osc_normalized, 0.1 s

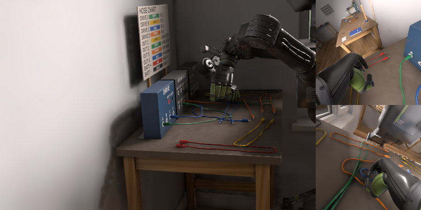R 393 -146 12, -4 -19 -98, -98 21 0, 0, tips 18 36 107, 20 50 108, 7 45 63, -10 43 55, -22 42 51. L 399 283 137, 24 0 -97, 1 -100 0, 9, tips 18 -30 107, 18 -64 108, 7 -43 74, -10 -40 66, -21 -39 59. Base. Camera 142 1651 504, 32 -91 -26, -95 -31 -7

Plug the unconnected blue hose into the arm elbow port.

[0.000, -0.020, -0.001, 0.000, 0.000, 0.000, 1.00, 0.000, 0.000, 0.000, 0.000, 0.000, 0.000, 0.000, 0.000, 0.000, 0.000, 0.000, 0.000, 0.000, 0.000, 0.000, 0.000, 0.000, 0.000, 0.000, 0.000, 0.000, 0.81, 0.000, 0.000, 0.000, 0.000, 0.000, 0.000, 0.000, 0.000, 0.000, 0.000, 0.000, 0.000, 0.000, 0.000, 0.000, 0.000, 0.000, 0.000]
